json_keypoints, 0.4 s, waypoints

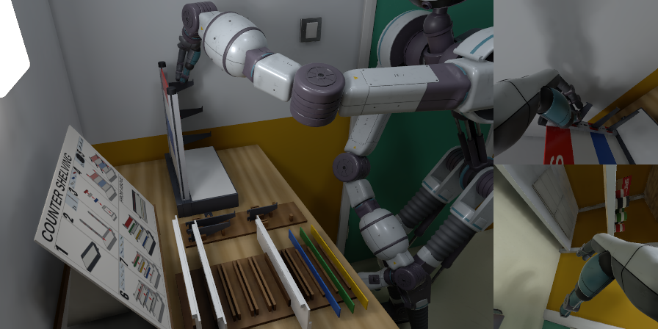R 234 -2 364, -10 -67 -73, 98 -18 3, 119, tips 21 -14 152, 30 130 154, 6 130 154. L 861 -260 1187, 34 -4 -94, -13 99 -9, 1, tips 21 -47 152, 34 -68 154, 10 -69 153. Base. Camera 838 1021 1534, -13 -87 -48, -99 16 -3
{"right": {"points": [246.4, 78.8, 451.7, 166.1, 10.4, 361.8, 302.9, -14.1, 365.6], "thumb": [21.3, -13.6, 151.9], "index": [29.9, 129.7, 153.6], "middle": [5.8, 130.3, 154.5]}, "left": {"points": [819.4, -255.3, 1299.9, 859.2, -249.5, 1186.3, 861.9, -270.5, 1188.2], "thumb": [21.2, -46.6, 152.3], "index": [34.2, -68.0, 154.4], "middle": [9.7, -68.5, 153.3]}, "base": [0.0, 0.0, 0.000]}

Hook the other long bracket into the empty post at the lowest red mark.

{"right": {"points": [246.1, 78.9, 451.7, 165.8, 10.4, 361.7, 302.5, -14.0, 365.6], "thumb": [21.2, -13.5, 151.9], "index": [30.0, 129.5, 153.6], "middle": [5.7, 130.2, 154.5]}, "left": {"points": [813.0, -256.2, 1319.0, 852.0, -244.7, 1204.9, 856.2, -276.9, 1207.8], "thumb": [21.1, -42.2, 152.7], "index": [34.2, -75.0, 154.4], "middle": [9.7, -74.5, 154.3]}, "base": [-0.1, 0.0, 0.000]}
